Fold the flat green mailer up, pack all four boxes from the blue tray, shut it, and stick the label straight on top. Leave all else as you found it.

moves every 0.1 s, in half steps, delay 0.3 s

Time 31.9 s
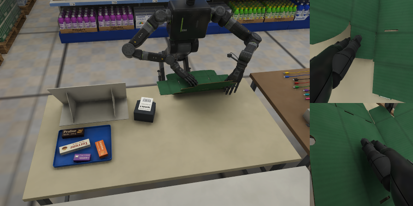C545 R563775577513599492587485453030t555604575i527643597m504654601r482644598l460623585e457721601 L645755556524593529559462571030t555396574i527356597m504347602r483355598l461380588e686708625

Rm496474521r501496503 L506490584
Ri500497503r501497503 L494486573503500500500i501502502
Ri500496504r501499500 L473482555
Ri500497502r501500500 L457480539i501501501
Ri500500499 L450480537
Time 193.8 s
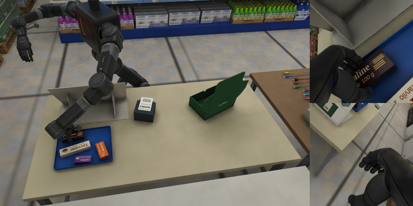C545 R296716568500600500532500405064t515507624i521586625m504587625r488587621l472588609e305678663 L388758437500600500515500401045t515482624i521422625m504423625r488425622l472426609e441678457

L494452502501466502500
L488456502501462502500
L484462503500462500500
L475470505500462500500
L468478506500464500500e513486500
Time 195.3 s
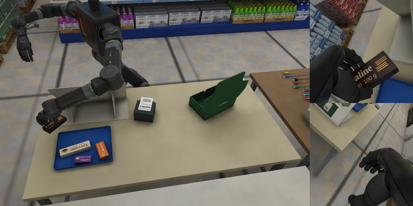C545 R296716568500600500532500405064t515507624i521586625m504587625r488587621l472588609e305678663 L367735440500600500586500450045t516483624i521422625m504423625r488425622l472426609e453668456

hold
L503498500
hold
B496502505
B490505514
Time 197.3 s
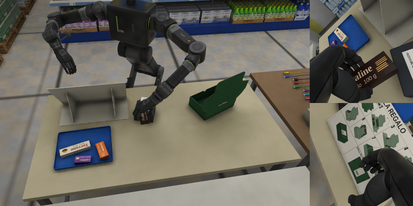C545 R380716535500600501578500437064t515507624i521586625m504587625r488587621l472588609e338678620 L505735464499600500598501518045t515483624i521422625m504423625r487425622l472426609e577667531

B454521565
B459519557
B466517547
B472514540
B480511529
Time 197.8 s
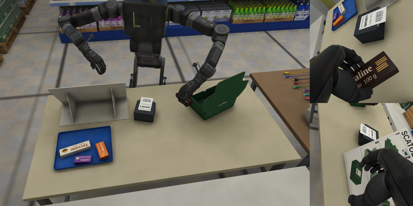C545 R422716538500600500591500459064t515507624i521586625m504587625r488587621l472588609e358678608 L560734500499600500590501543045t515483624i521423625m504423625r487425622l472426609e612667582

B486507519
B494503509
hold
hold
hold
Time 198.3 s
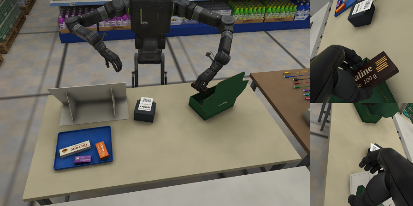C545 R440716543500600500595500470064t515507624i521586625m504587625r488587621l472588609e367678606 L582734522499600500585501553045t515483624i521423625m504423625r487425622l472426609e622667604

Lt498480496i499511498m501505499r501503499
hold
hold
hold
hold
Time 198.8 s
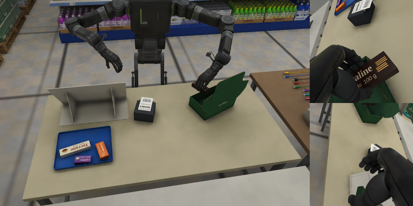C545 R439716542500600500595500470064t515507624i521586625m504587625r488587621l472588609e367678605 L581734521500600500585500553045t514483624i521423625m504423625r488424622l472426609e622667603

L520502467
L539508435t501480496r500503499
L546522424
L541538431
L528560455
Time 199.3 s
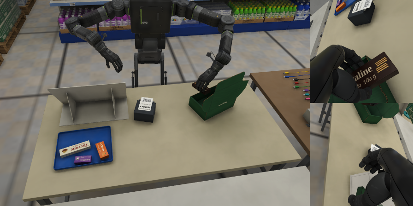C545 R439716542500600500595500470064t515507624i521586625m504587625r488587621l472588609e367678605 L584735517500600500585500553045t514483624i521423625m504423625r488424622l472426609e618669598

L513582478
L506594495
L501588502
L500562503
L498532501t502480496
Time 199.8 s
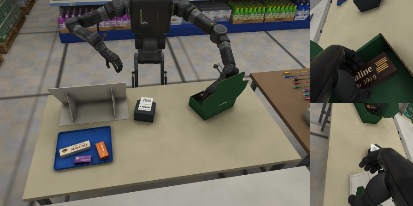C545 R439716542500600500595500470064t515507624i521586625m504587625r488587621l472588609e367678605 L592750504499600500585501553045t514483624i521423625m504423625r488424621l472426609e604681586

L500510500
hold
hold
Lt502485497i500507499m500504499r500502500
L500498503t500495500i500502500m500501500r500501500
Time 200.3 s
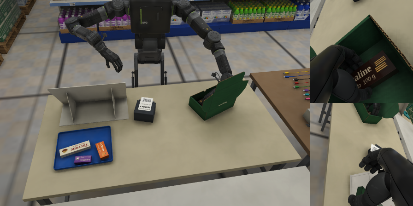C545 R439716542500600500595500470064t515507624i521586625m504587625r488587621l472588609e367678605 L592761504499600500585501553045t514483624i521423625m504423625r488424621l472426609e598686583

L500464503t500501500i500499500m500499500r500499500l500499500e530470511
L498424501t500501500i500499500m500498500r500498500l500498500
L496400501t500501500i500498500m500498500r500498500l500497500
L484400503500498500500t500502500i500498500m500497500r500497500l500497500
L467424502500488500500t500507500i500493500m500493500r500492500l500488500
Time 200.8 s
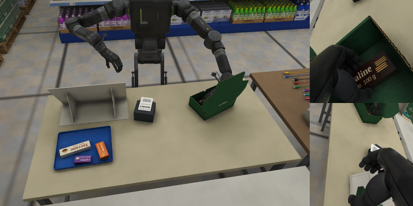C545 R439716542500600500595500470064t515507624i521586625m504587625r488587621l472588609e367678605 L592757504500600500585500553048t514485624i521422625m504422625r488423621l472425609e603681585

L451448498500476500500t500512500i500488500m500488500r500487500l501487500
L435472495500470500500l501490499e516468510
L427484494500468500500r500494500e507468502
L421488494500466500500t501502500l499497499e498470491
L424492497498468501500e494470490
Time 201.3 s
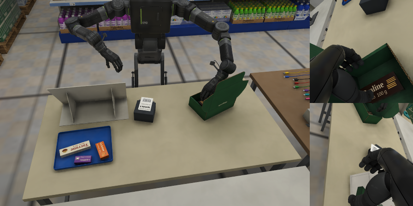C545 R439716542500600500595500470064t515507624i521586625m504587625r488587621l472588609e367678605 L584738503500600500578500562067t514494624i521412625m504412625r488412621l473411609e611670590

L449492499498480501500
Ll500498499
L498498501501498502500
hold
hold
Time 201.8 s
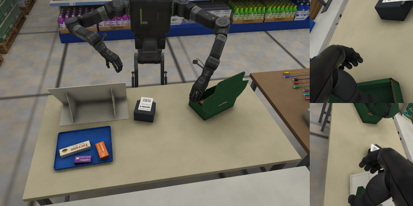C545 R439716542500600500595500470064t515507624i521586625m504587625r488587621l472588609e367678605 L568736501500600499562500579074t515498624i521409625m504409625r488409621l472407608e610664588

B504496496
B511489488
B520481479
B527474471
B534467464
